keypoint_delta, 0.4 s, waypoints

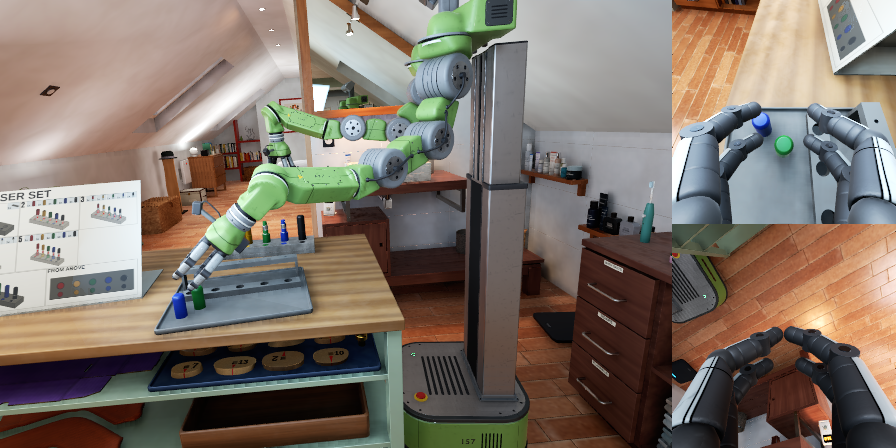R -231 194 1512, 2 99 11, -91 -3 42, 0, tips 18 -8 146, 18 8 147, -18 20 147, -18 -20 147. L -329 283 743, -73 67 -11, -15 -1 99, 45, tips 18 30 147, 18 -30 147, -18 -30 147, -18 30 147. Base. Camera 369, -2 25 97, 100 7 0

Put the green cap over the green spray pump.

R500500500t500500500i500500500m500500501r500500500 L500500499502500490497499514t500493499i500507499m500509498r500491498 B500500500
